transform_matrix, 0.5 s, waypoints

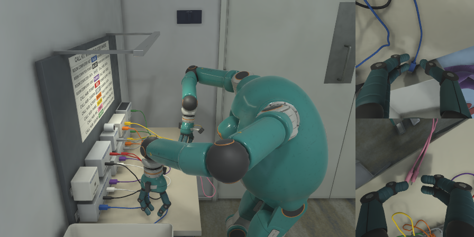R 325 -157 42, 8 9 -99, 44 89 11, 22, tips 0 -20 129, 12 19 131, -12 19 131. L 434 284 53, 1 1 -100, -91 42 0, 21, tips 0 19 146, 12 -18 147, -12 -18 147. Base. Camera 339 1010 682, 2 -93 -38, -100 -2 -1
right matrix: -0.894 0.441 0.079 0.325 0.447 0.891 0.085 -0.157 -0.032 0.112 -0.993 0.042; gripper: 0.022; thumb: 0.000 -0.020 0.129; index: 0.012 0.019 0.131; middle: -0.012 0.019 0.131
left matrix: -0.416 -0.909 0.010 0.434 -0.909 0.416 0.013 0.284 -0.016 -0.004 -1.000 0.053; gripper: 0.021; thumb: 0.000 0.019 0.146; index: 0.012 -0.018 0.147; middle: -0.012 -0.018 0.147
base: 0.000 0.000 0.000

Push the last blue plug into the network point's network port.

right matrix: -0.994 -0.111 -0.016 0.330 -0.111 0.960 0.257 -0.164 -0.014 0.257 -0.966 0.034; gripper: 0.023; thumb: 0.000 -0.020 0.130
left matrix: -0.583 -0.812 0.001 0.430 -0.812 0.583 -0.001 0.289 0.000 -0.002 -1.000 0.021; index: 0.012 -0.018 0.146
